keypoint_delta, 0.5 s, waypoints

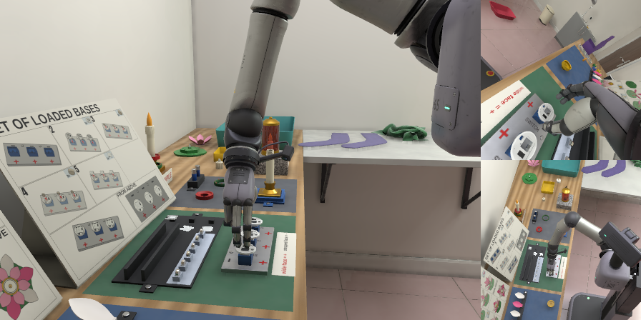R 5 290 616, 0 100 0, -14 0 -99, 47, tips 12 10 105, 20 69 106, 5 69 106, -8 34 55. Base. Camera 353, 0 25 97, 100 1 0

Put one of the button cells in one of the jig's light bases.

R499498500501499500501499500t500499500i500501500m500499499r500500500 B500500500
